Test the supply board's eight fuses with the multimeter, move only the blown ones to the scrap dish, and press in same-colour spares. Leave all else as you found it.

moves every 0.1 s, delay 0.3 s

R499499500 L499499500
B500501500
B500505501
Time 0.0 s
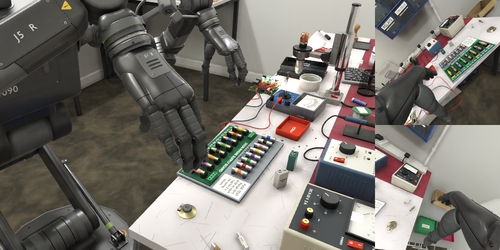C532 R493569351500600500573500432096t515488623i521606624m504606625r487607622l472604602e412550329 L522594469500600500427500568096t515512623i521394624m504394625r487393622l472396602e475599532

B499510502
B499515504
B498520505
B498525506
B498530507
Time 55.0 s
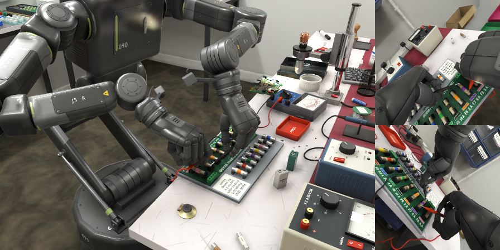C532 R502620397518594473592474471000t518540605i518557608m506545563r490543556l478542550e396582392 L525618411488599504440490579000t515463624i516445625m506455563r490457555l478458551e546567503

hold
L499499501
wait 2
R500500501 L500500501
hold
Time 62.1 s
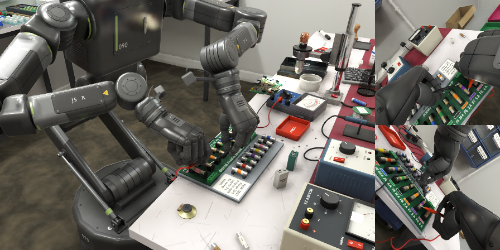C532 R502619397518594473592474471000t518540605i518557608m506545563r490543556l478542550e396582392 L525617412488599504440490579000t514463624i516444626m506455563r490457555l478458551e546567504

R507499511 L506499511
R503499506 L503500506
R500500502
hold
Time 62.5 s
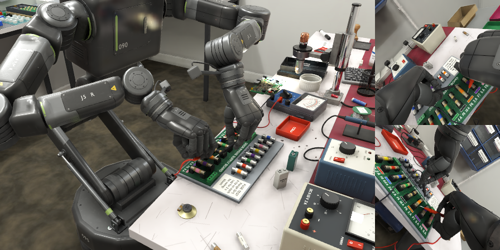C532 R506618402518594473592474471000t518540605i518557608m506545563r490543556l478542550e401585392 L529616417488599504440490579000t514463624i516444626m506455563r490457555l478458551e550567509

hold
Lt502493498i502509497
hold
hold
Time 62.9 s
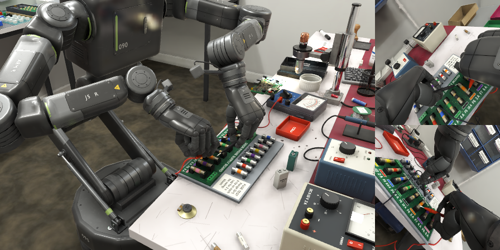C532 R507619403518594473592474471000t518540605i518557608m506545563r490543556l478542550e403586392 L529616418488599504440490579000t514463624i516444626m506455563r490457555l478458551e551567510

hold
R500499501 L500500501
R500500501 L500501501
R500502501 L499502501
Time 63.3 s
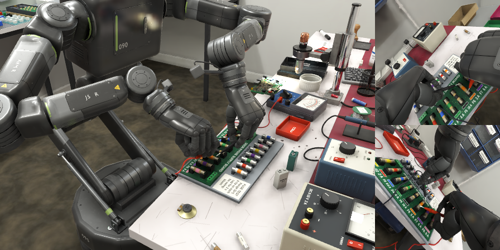C532 R507619403518594473592474471000t518540605i518557608m506545563r490543556l478542550e403586392 L529616418488599504440490579000t515463624i517445626m506455563r490457555l478458551e550567510

R500503501 L499502501
R500502501 L499502501
L500501502
hold
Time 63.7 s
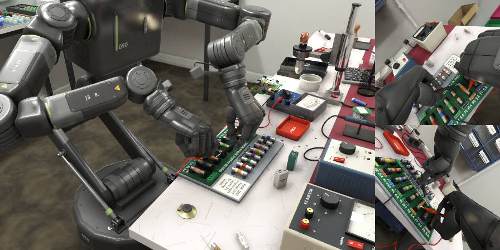C532 R507619403518594473592474471000t518540605i518557608m506545563r490543556l478542550e403586392 L529617418488599504440490579000t515463624i517445626m506455563r490457555l478458551e550568510

hold
L500499501
R500499501
hold
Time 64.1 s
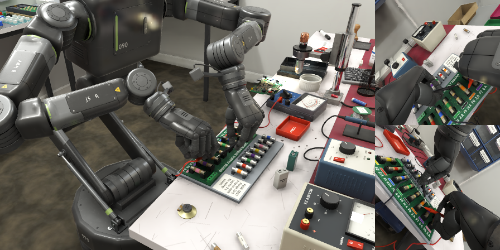C532 R507620403518594473592474471000t518540605i518557608m506545563r490543556l478542550e403586392 L529618418488599504440490579000t515463624i517445626m506455563r490457555l478458551e550568510

hold
hold
hold
hold
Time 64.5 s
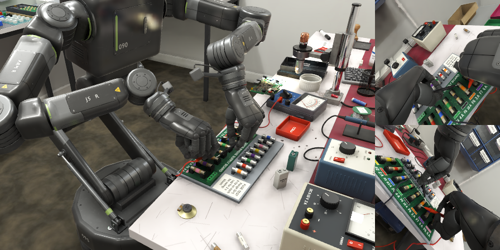C532 R507620403518594473592474471000t518540605i518557608m506545563r490543556l478542550e403586392 L529618418488599504440490579000t515463624i517445626m506455563r490457555l478458551e550568510

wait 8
R500497502 L500497502
R501495503 L501495503
R504493508 L504493507
R508494512 L508494512e507494510
R510496515 L510496515
R510498515 L510498515
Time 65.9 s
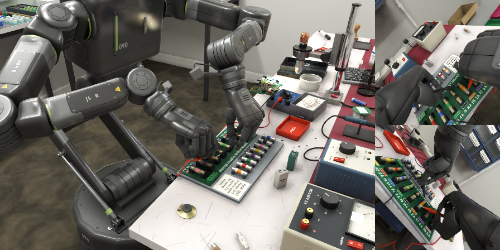C532 R507619403518594473592474471000t518540605i518557608m506545563r490543556l478542550e403586392 L529617418488599504440490579000t515463624i517445626m506455563r490457555l478458551e551568510

R506499511 L506500511
R503499506 L503500506
L501499503
R500499502
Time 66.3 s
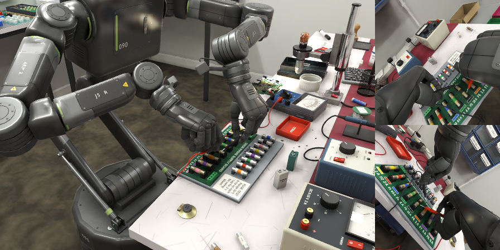C532 R510618408518594473592474471000t518540605i518557608m506545563r490543556l478542550e409588392 L533616423488599504440490579000t515463624i517445626m506455563r490457555l478458551e554567515

hold
hold
hold
hold
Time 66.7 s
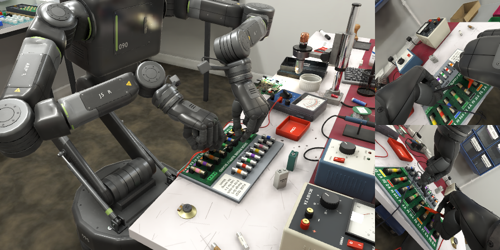C532 R511618410518594473592474471000t518540605i518557608m506545563r490543556l478542550e410589393 L534616424488599504440490579000t516463624i517445626m506455563r490457555l478458551e554567516

hold
R500500501 L500500501
R499502501 L500502501
R499503500 L500503502
R499503500 L500503502
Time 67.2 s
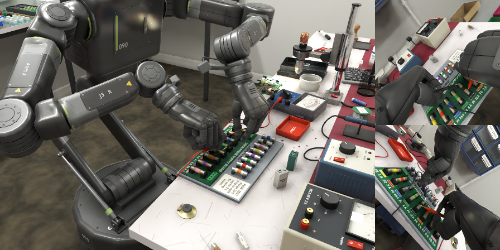C532 R511618410518594473592474471000t518540605i518557608m506545563r490543556l478542550e410589393 L534616424488599504440490579000t516463624i517445626m506455563r490457555l478458551e554567516

R500503501 L500502502
L499502501
hold
hold
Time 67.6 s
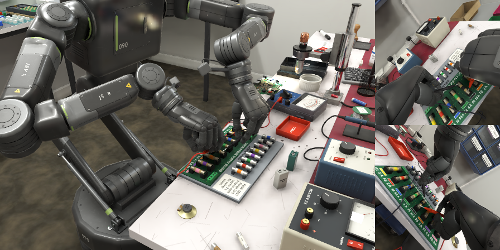C532 R511620409518594473592474471000t518540605i518557608m506545563r490543556l478542550e410590393 L534617424489599504440490579000t515463624i517445626m506455563r490457555l478458551e554568517

R499499501
hold
hold
hold
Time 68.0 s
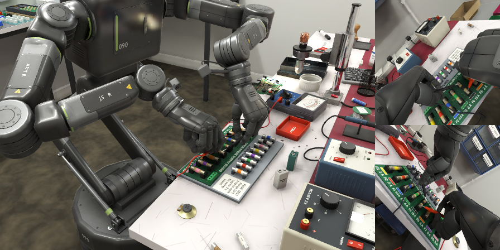C532 R511620409518594473592474471000t518540605i518557608m506545563r490543556l478542550e410590393 L534618424488599504440490579000t515463624i517445626m506455563r490457555l478458551e554568516

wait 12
R500499501
hold
R500500501
hold
hold
hold
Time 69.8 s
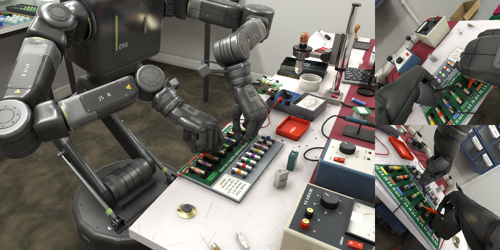C532 R511620409518594473592474471000t518540605i518557608m506545563r490543556l478542550e410590393 L534618424488599504440490579000t515463624i517445626m506455563r490457555l478458551e554568516

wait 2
R500497502 L501498502
R501495503 L501495503
R504493508 L504493508
R508492513499501500500e516500500 L508493512
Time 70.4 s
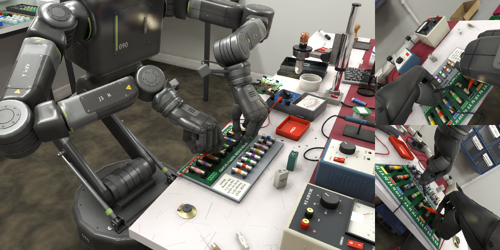C532 R511621409518594473592474471000t518540605i518558608m506545563r490543556l478542550e410590393 L534618424488599504440490579000t515463624i517445626m506455563r490457555l478458551e554568517

R510494516 L511496515
R510497515 L510498515
R506500511 L507500511500501500500
L503499506
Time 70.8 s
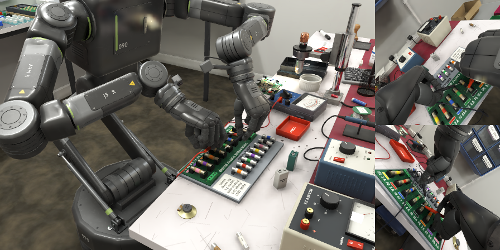C532 R513619413518594472592473470000t518540606i518557608m506545563r490543556l478542550e413590393 L536616427488599504440490579000t516463624i517445626m506455563r490457555l478458551e556567519

R500499503
hold
R500499501
hold
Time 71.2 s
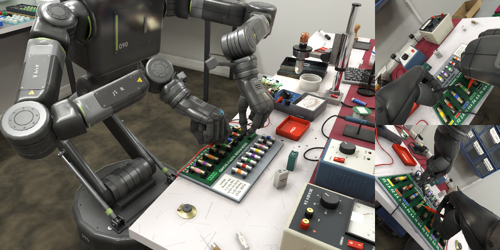C532 R515619416518594472592473470000t518540606i518557608m506545563r490543556l478542550e418591394 L538616431488599504441490580000t515463624i517445626m506455563r490457555l478458551e558567523

hold
hold
hold
hold
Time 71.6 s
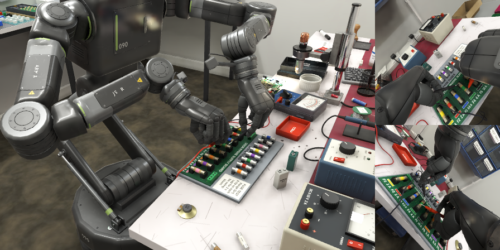C532 R515619416518594472592473470000t518540606i518557608m506545563r490543556l478542550e418592394 L538616431488599504441490580000t515463624i517445626m506455563r490457555l478458551e558567523

hold
hold
hold
hold
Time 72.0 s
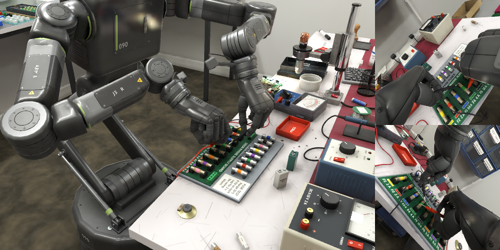C532 R515619416518594472592473470000t518540606i518557608m506545563r490543556l478542550e418592394 L538616431488599504441490580000t515463624i517445626m506455563r490457555l478458551e558567523

hold
hold
hold
hold
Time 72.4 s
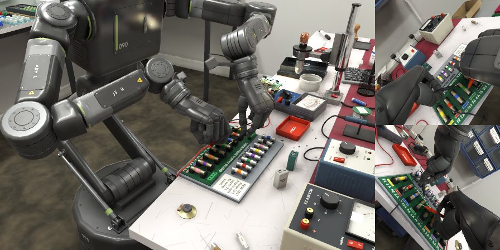C532 R515619416518594472592473470000t518540606i518557608m506545563r490543556l478542550e418591394 L538616431488599504441490580000t515463624i517445626m506455563r490457555l478458551e558567523

hold
R499500501 L500500501
R499502501 L500501501
R499504501 L500502501
